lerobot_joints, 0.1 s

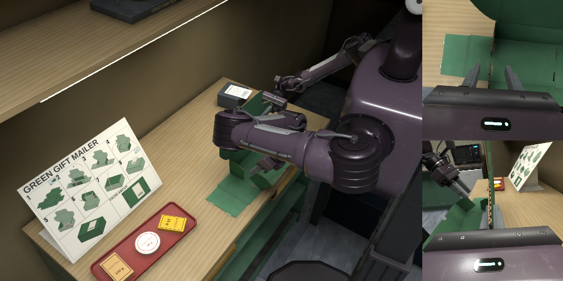R joints 46 62 -93 63 7 78 51, 469 -290 159, 12 98 -13, 99 -13 0, 3. L joints 78 -5 -118 100 -71 -48 11, 376 -66 114, 53 -6 -85, -12 -99 0, 50. Torso joints 874. Base. Camera 64 793 1076, 37 -63 -68, -87 -50 -1
{"right_j1.pos": 46.1, "right_j2.pos": 61.5, "right_j3.pos": -93.0, "right_j4.pos": 62.6, "right_j5.pos": 7.4, "right_j6.pos": 78.4, "right_j7.pos": 51.2, "right_grip.pos": 2, "left_j1.pos": 78.2, "left_j2.pos": -4.8, "left_j3.pos": -118.3, "left_j4.pos": 100.3, "left_j5.pos": -71.1, "left_j6.pos": -48.3, "left_j7.pos": 10.9, "left_grip.pos": 45, "t1.pos": 874.4, "forward.pos": 0.0, "left.pos": 0.0, "turn_left.pos": 0.0}

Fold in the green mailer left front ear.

{"right_j1.pos": 46.8, "right_j2.pos": 61.7, "right_j3.pos": -93.9, "right_j4.pos": 62.9, "right_j5.pos": 7.3, "right_j6.pos": 78.1, "right_j7.pos": 51.0, "right_grip.pos": 0, "left_j1.pos": 77.4, "left_j2.pos": -4.9, "left_j3.pos": -119.5, "left_j4.pos": 99.5, "left_j5.pos": -69.3, "left_j6.pos": -48.9, "left_j7.pos": 9.7, "left_grip.pos": 45, "t1.pos": 874.1, "forward.pos": 0.1, "left.pos": 0.0, "turn_left.pos": 0.0}
